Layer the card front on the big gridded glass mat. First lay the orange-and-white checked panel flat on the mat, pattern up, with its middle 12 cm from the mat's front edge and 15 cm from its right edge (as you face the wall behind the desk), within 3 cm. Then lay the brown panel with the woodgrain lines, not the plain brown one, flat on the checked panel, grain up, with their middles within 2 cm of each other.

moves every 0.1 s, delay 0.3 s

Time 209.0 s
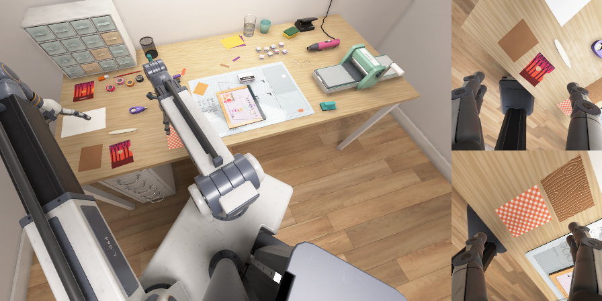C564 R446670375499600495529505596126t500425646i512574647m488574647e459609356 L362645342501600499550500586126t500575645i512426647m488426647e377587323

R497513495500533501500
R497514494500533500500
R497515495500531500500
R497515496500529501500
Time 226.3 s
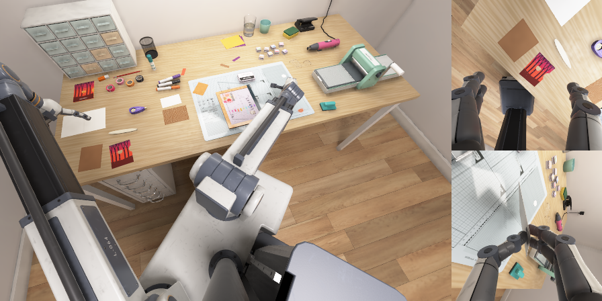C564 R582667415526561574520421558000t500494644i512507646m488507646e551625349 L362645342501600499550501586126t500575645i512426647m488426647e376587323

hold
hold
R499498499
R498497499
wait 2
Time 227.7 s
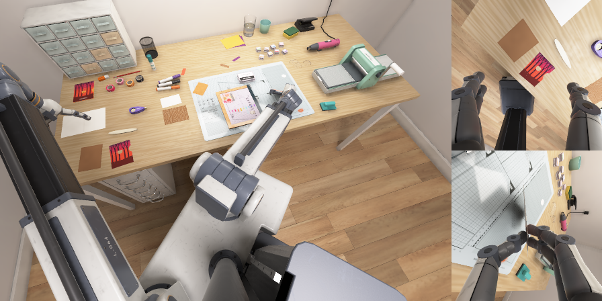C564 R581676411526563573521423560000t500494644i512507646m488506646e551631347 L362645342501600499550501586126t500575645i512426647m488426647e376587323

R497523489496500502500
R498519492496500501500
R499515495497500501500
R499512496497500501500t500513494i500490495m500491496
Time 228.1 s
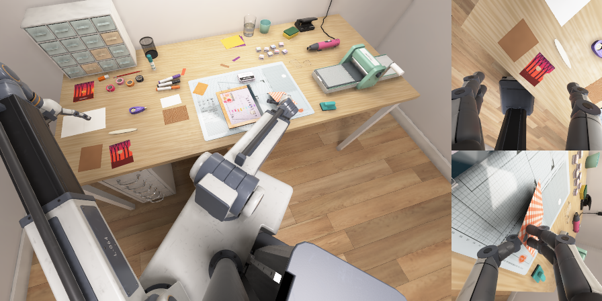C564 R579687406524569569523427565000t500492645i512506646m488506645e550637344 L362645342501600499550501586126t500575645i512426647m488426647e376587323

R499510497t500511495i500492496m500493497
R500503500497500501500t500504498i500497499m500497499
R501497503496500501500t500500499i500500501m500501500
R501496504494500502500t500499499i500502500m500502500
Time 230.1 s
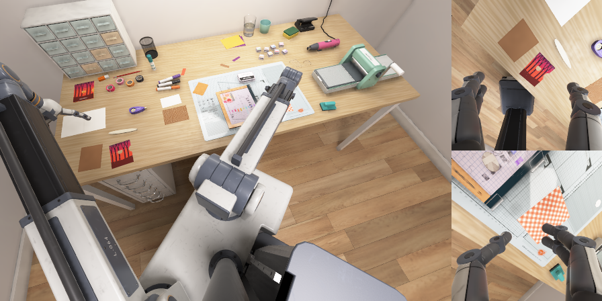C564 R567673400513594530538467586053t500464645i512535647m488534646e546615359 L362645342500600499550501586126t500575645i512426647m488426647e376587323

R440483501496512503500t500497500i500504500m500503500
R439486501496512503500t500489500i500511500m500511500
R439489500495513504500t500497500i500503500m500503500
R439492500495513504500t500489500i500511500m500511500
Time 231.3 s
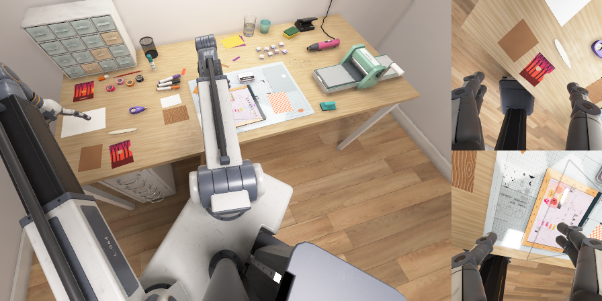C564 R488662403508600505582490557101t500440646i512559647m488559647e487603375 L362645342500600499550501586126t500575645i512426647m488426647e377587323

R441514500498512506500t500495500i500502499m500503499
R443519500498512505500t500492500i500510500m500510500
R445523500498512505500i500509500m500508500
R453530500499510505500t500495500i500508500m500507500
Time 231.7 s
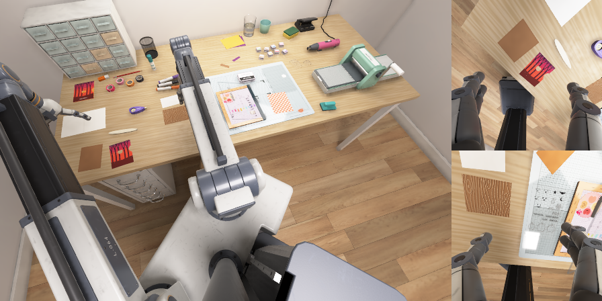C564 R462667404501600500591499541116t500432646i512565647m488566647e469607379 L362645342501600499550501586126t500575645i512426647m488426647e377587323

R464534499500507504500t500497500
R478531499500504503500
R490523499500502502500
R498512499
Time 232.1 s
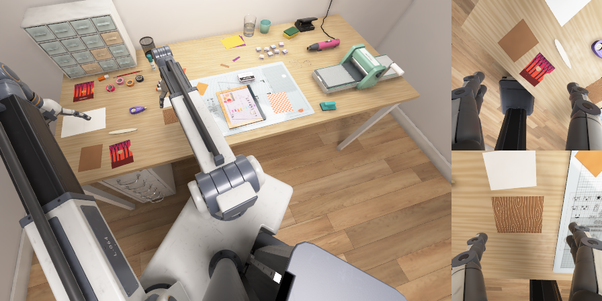C564 R441679404495600498596505527126t500425646i512574647m488574646e455617382 L362645342501600499550501586126t500575645i512426647m488426647e377587323

R500503499
hold
hold
hold
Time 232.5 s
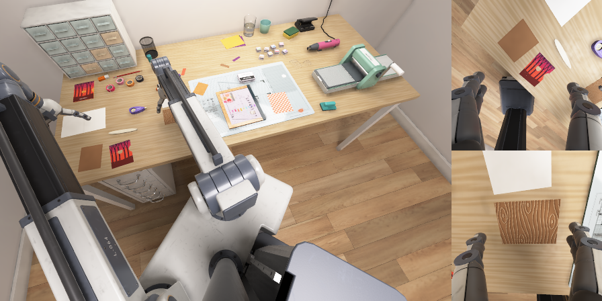C564 R438686405494600498596507526126t500425646i512574647m488574646e453623383 L362645342501600499550500586126t500575645i512426647m488426647e377587323

hold
R502498499
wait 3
R500508499
R499517499
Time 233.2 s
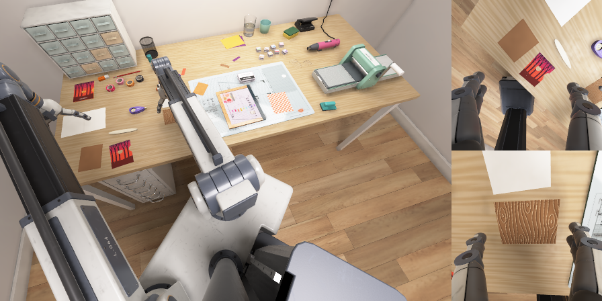C564 R439686405494600498596507526126t500425646i512574647m488574646e454623383 L362645342501600499550500586126t500575645i512426647m488426647e377587323

R499518500
R499514499
R500511499
R499509499
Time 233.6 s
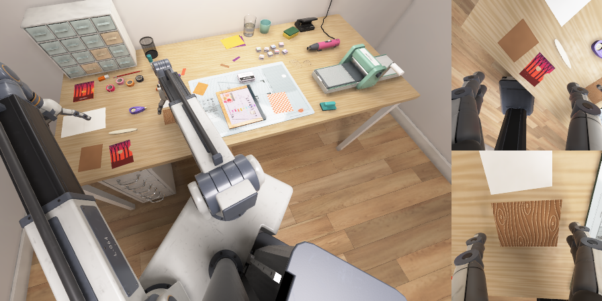C564 R439690405494600498596507526126t500425646i512574647m488574646e453626383 L362645342501600499550500586126t500575645i512426647m488426647e377587323

R495504498
R488502496i500499500
R480501493i500497501
R474500491i500495502m500497502
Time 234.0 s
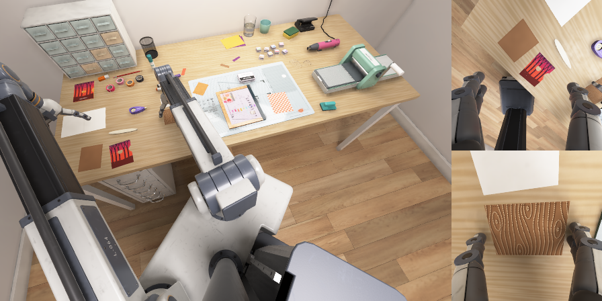C564 R438696405494600498596506526126t500425646i512576646m488575646e452631383 L362645342501600499550500586126t500575645i512426647m488426647e377587323

R471500491i500494502m500496502
R471500491500501502500i500493503m500495503
R476500493m500494503
R483499494i500493503m500493503
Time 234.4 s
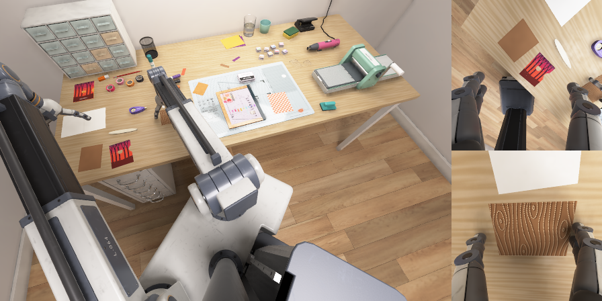C564 R429696402495600499597505526126t500425646i512578645m488578645e443631381 L362645342501600499550500586126t500575645i512426647m488426647e377587323

R490496496m500492503
R496492498499498502500i500493502
R500486499499493501500
R502482498500487501500i500501500m500500499
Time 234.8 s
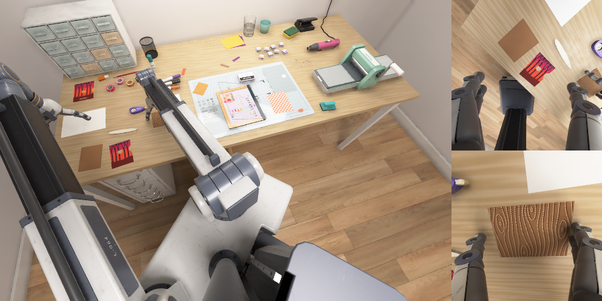C564 R420696400495600499597506525126t500425646i512575646m488576646e437631380 L362645342501600499550500586126t500575645i512426647m488426647e377587323

R503483497500479501500i500504499m500503499
R503485496500473500500i500505499
R503487496500470500500m500503499
R504488497500468500500
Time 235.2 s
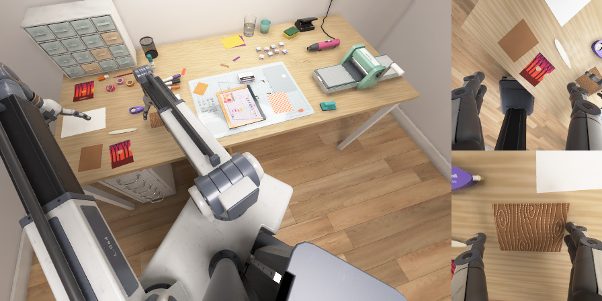C564 R420690399494600498592507538126t500425646i512570648m488570648e438626380 L362645342501600499550500586126t500575645i512426647m488426647e377587323

R505490497500468500500
R505492498500468500500
R505493498499468500500
R505494498499467500500
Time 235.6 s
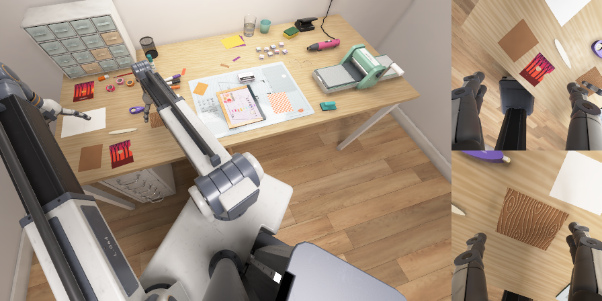C564 R422685398495600495566507575126t500425646i512574647m488574647e438622380 L362645342501600499550500586126t500575645i512426647m488426647e377587323

R505496499500467500500
R505497499500468500500
R505499500500471500500
R505501500500474500500
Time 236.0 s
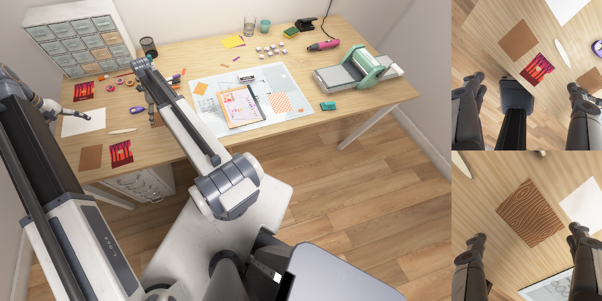C564 R423683398498600493530507595126t500425646i512574647m488574647e438621380 L362645342501600499550500586126t500575645i512426647m488426647e377587323

R504505500500481500500
R502507500500488500500
R501504500500494500500
hold
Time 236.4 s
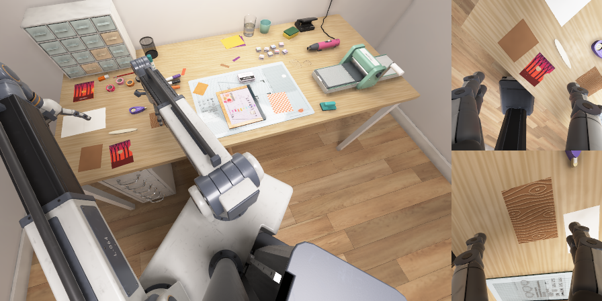C564 R425684398501600493486507599126t500425646i512574647m488574647e439621381 L362645342501600499550500586126t500575645i512426647m488426647e377587323

hold
R501508498501499500500
R500518497501498500500
R500519497500498500500
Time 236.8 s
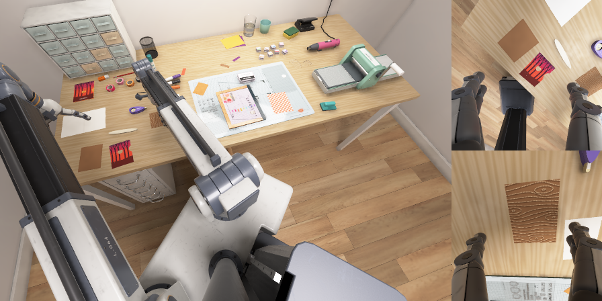C564 R426686398502600493475507597126t500425646i512574647m488574647e439623381 L362645342501600499550500586126t500575645i512426647m488426647e377587323

R500515498
R501511499
R501508498
R500504491
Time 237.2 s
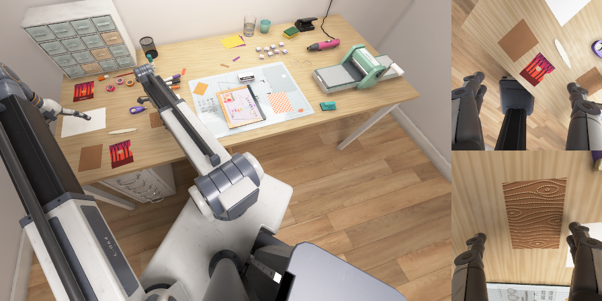C564 R426693398502600493473507596126t500425646i512574647m488574647e438629380 L362645342501600499550500586126t500575645i512426647m488426647e377587323

R499502482499500500500i500499500
R498500474497499499500
R497500469i500495502
R497499466497500499500i500494502m500496502
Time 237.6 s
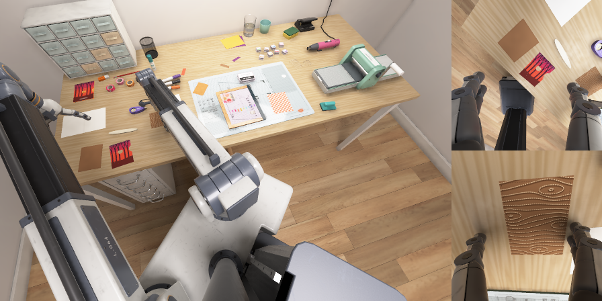C564 R425696396502600495473506596126t500425646i512578646m488576646e438631377 L362645342501600499550500586126t500575645i512426647m488426647e377587323

R497499465496500499500m500495502
R497499465496500499500i500493502
R497499465496500499500m500494502
R497499464496500499500i500493502
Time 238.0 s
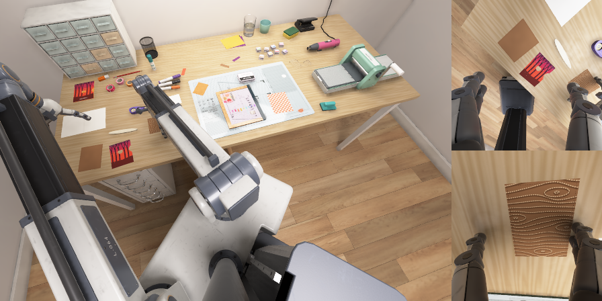C564 R424695385502600493473507596126t500425646i512577645m488577645e438630369 L362645342501600499550500586126t500575645i512426647m488426647e377587323

R496500464496500499500
R497500465496500499500m500495502
R497500465495499499500i500495502
R497500465495499498500i500495503
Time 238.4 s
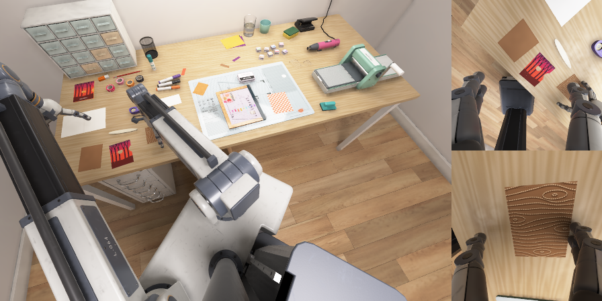C564 R422695369503599490473510596126t500425646i512574646m488575646e437630355 L362645342501600499550500586126t500575645i512426647m488426647e377587323

R497500464
R497500464496500499500m500494503
R497500465495500499500i500493503
R497500465495500499500
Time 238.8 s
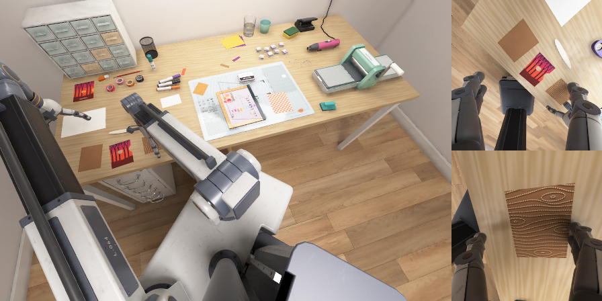C564 R420694355504599487473513595126t500425646i512575646m488575646e435629344 L362645342501600499550500586126t500575645i512426647m488426647e377587323

R497500466495500499500i500493503
R498501471
R498500477496500498500i500493503m500494502
R499497485m500493502
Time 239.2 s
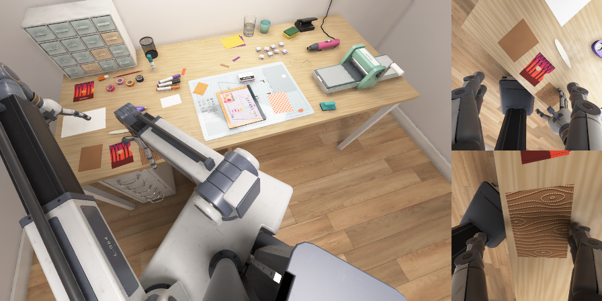C564 R418694342504599485473516595126t500425646i512575647m488575647e435628334 L362645342501600499550500586126t500575645i512426647m488426647e377587323

R500494493i500492502
R500494498497499500500
Ri500501499m500503499
R501498500499500500500i500506498m500505498
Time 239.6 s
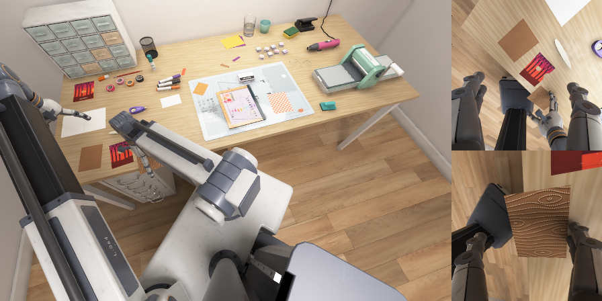C564 R417693334506598482473518595126t500425646i512571648m488570648e434628330 L362645342501600499550500586126t500575645i512426647m488426647e377587323

Rm500505498
R500499498500501500500t500504500i500499499m500499499
R496497494500506500500t500505500i500497499m500496500
R491496491500513500500t500509499i500493499
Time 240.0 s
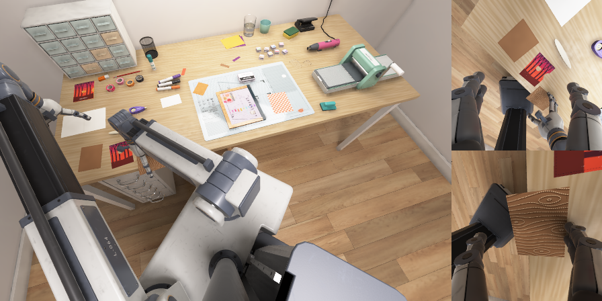C564 R417692334506598481473520594126t500425646i512569648m488571648e434627331 L362645342501600499550500586126t500575645i512426647m488426647e377587323

R487496490500523500500t500504499i500497499m500496499
R484498491501530500500t500506499i500493499m500493499
R483500492503534500500t500508500m500491500
R484502493506534500500t500506500i500492500m500493500
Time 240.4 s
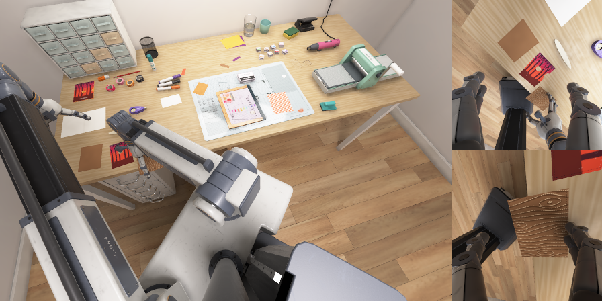C564 R415691331503598480486520597118t500432646i512566647m488568647e433627329 L362645342501600499550500586126t500575645i512426647m488426647e377587323

R488504494511529498500t500509500i500494500m500495500
R492506493514522495500t500507500i500491500m500492500
R496507493517513493500t500507500i500494500m500489500
R499507493519505492500t500506500i500491500m500488500
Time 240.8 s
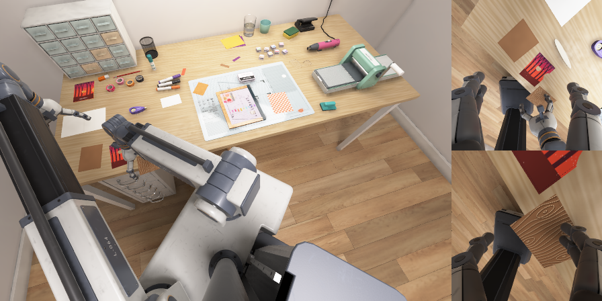C564 R408691329496599485528516595104t500439645i512560646m488560647e432627325 L362645342501600499550500586126t500575645i512426647m488426647e377587323

R502508492520501490500t500506500m500489500
R503508493521500489500t500507500i500491500
R503508494522500488500t500507500i500488500m500495500
R502507495523500488500t500507500i500487500m500492500
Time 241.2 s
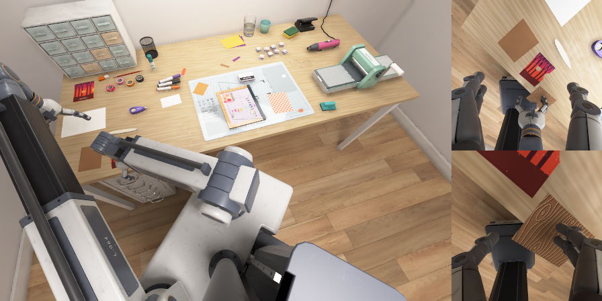C564 R406695327506599512548486587085t500448645i512551646m488548647e424630308 L362645342501600499550500586126t500575645i512426647m488426647e377587323

R502506496523500489500t500507500i500488500m500489500
R503504497522500489500t500508500i500493500m500488500
R503503497520500490500t500510500i500495500m500489500
R503502497518500491500t500512500i500492500
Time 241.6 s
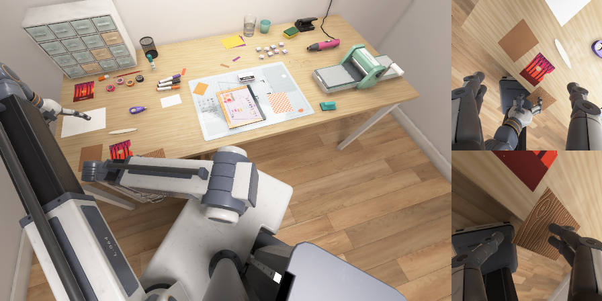C564 R407699325524587543543451576066t500455645i512538646m488540647e416640293 L362645342501600499550500586126t500575645i512426647m488426647e377587323

R503501498515500492500t500512500i500489500m500495500
R503499498512500493500t500512500i500488500m500491500
R502498498509500495500t500512500i500489500m500489500
R502497499505500497500t500502500i500499500m500497500
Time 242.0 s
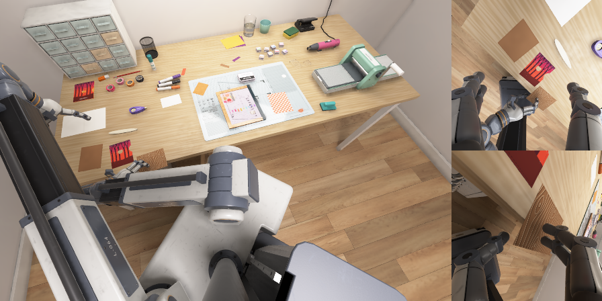C563 R405699323534568565532426559045t500467646i512530646m488529647e407650282 L358644340501600499548500587126t500575645i512426647m488426647e373586321

R502496499502500499500t500507498i500495499m500494498
R502495500t500505500i500495500m500494500
Rt500505500i500496500m500495500
Rt500503501i500496501m500497501
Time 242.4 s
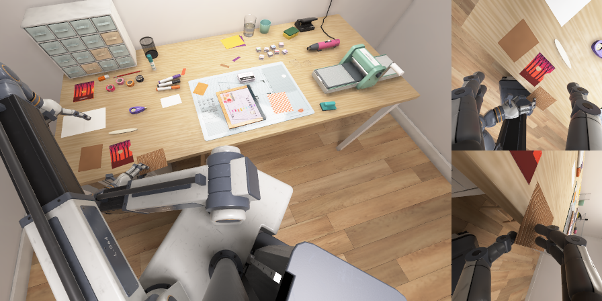C563 R405699323538558572527418551026t500477646i512520646m488521647e406653279 L358644340501600499548500587126t500575645i512426647m488426647e373586321

Rt500504500i500496500m500495500
Rt500505500i500495500m500495500
Rt500505500i500495500m500495500
Rt500505500i500495500m500495500
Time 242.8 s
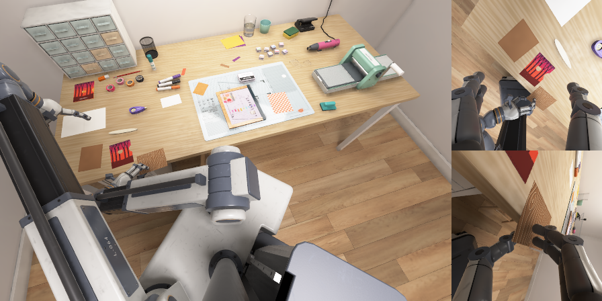C563 R406698323538557572527418551017t500482645i512516646m488516647e406653279 L358644340501600499548500587126t500575645i512426647m488426647e373586321

Rt500505500i500495500m500495500
Rt500505500i500495500m500495500
Rt500501500i500499500m500499500
Rt500506497i500495497m500495497
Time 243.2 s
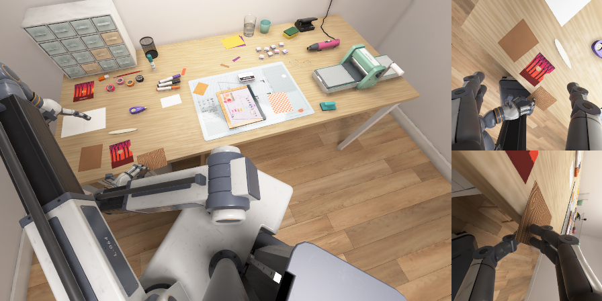C563 R406698323538557572527418551005t500488645i512510647m488510647e406653279 L358644340501600499548500587126t500575645i512426647m488426647e373586321

Rt500511494i500491495m500491495
R501498500t500515492i500488494m500488494
R502491500t500513493
R502483500500500500500t500512494
R505475502500501500500
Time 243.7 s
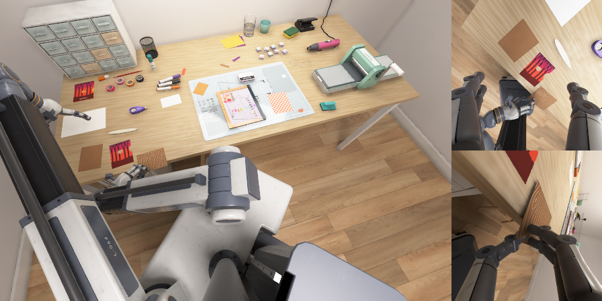C563 R406698323538557573527418550000t500491645i512509646m488508646e406653279 L358644340501600499548500587126t500575645i512426647m488426647e373586321

R508471504500502500500i500490496
R510471506500503500500
R511475506500503500500
R507485504500502500500
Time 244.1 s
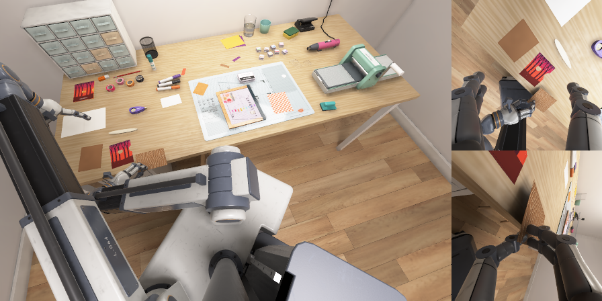C563 R407690324539557572527418550000t500493644i512507645m488507646e408645280 L358644340501600499548500587126t500575645i512426647m488426647e373586321

R503494501
hold
hold
hold
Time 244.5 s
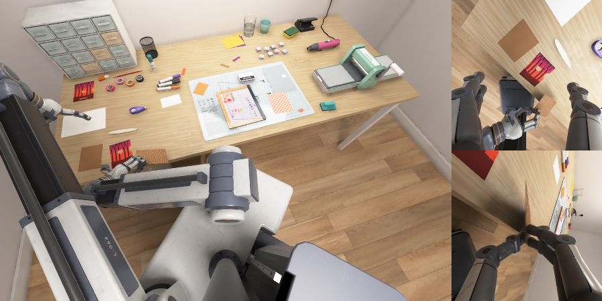C564 R415682327543557570530418549000t500494643i512507646m488507646e413640284 L362645342501600499550500586126t500575645i512426647m488426647e377587323

hold
hold
R500500500
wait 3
R509488504500502500500
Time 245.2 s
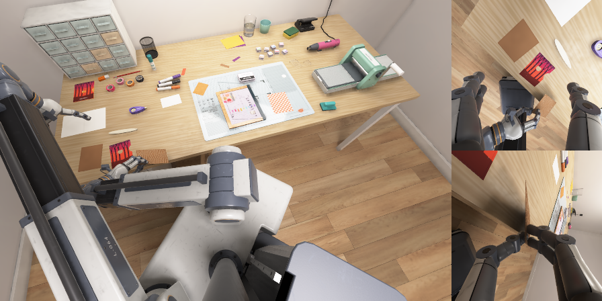C563 R410682326541557571529418549000t500494643i512507646m488507646e409640282 L358644340501600499548500587126t500575645i512426647m488426647e373586321

R518476511499505500500
R526466519499508500500t500509496
R532462525500511500500
R534462532500513500500
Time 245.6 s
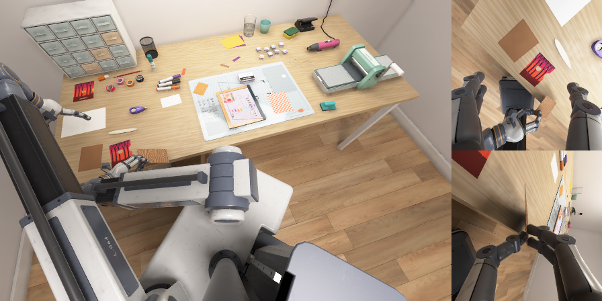C563 R413679327543557570530418549000t500494643i512507646m488507646e410638283 L358644340501600499548500587126t500575645i512426647m488426647e373586321

R533464539500515500500
R533468543500516500500
R535473545500515500500t500508497i500490495m500490495
R538477544501514500500
